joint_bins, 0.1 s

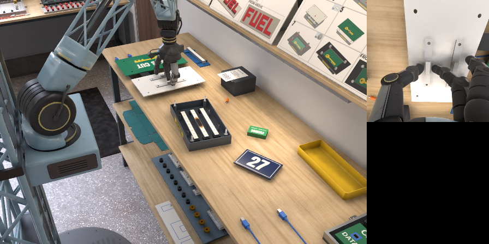R joints -14 41 32 103 -29 44 -32, 586 411 50, 0 1 -100, -6 100 1, 18, tips 0 -22 175, 30 97 174, 0 19 178, -30 98 175. Torso joints 487. Camera 98 -1019 869, 29 77 -57, 93 -37 -2

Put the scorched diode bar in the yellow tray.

128 127 128 128 129 129 128 35 128 128 128 128 128 128 128 128 128 128 128 128 128
